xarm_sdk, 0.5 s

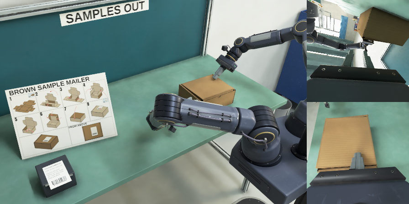R 584 -88 110, 3 71 -70, 100 -4 0, 0. L 444 184 132, 10 -99 6, 98 9 -18, 30. Base. Camera -385 938 923, 68 -44 -59, -53 -85 2
right.set_servo_cartesian([583.9, -88.4, 110.2, -179.9, -45.2, 87.8])
right.set_gripper_position(0)
left.set_servo_cartesian([444.2, 184.5, 131.9, -71.9, 79.3, -156.6])
left.set_gripper_position(230)
base.move(0.0, 0.0, 0.0)

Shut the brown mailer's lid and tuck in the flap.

right.set_servo_cartesian([584.1, -86.8, 105.4, -179.8, -45.1, 87.8])
right.set_gripper_position(1)
left.set_servo_cartesian([398.4, 329.2, 125.9, -65.1, 60.1, -130.8])
left.set_gripper_position(236)
base.move(0.1, 0.1, 0.0)
